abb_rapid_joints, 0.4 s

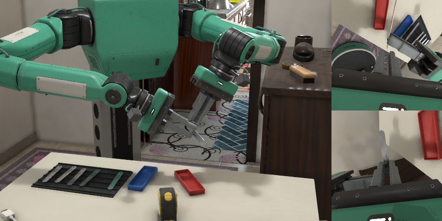R joints 80 49 -91 102 -89 22 -108, 681 -101 127, 47 74 -49, -14 -48 -86, 12. L joints 81 12 -73 70 -81 82 -135, 661 -71 153, -14 -47 -87, -15 -86 49, 10. Torso joints 561. Camera 1596 -636 514, -85 43 -30, 46 89 -1
T_ROB_R: MoveAbsJ [80.4,48.7,-91.4,101.8,-89.3,22.2,-108.3], vmax, fine, tool0;
T_ROB_R: g_MoveTo 12.0;
T_ROB_L: MoveAbsJ [81.3,12.4,-73.3,70.3,-80.8,81.7,-134.7], vmax, fine, tool0;
T_ROB_L: g_MoveTo 9.5;
Set_torso [560.6];

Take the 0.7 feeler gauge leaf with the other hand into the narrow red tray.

T_ROB_R: g_MoveTo 8.2;
T_ROB_L: MoveAbsJ [80.0,11.2,-74.1,69.4,-81.8,80.2,-135.0], vmax, fine, tool0;
T_ROB_L: g_MoveTo 9.8;
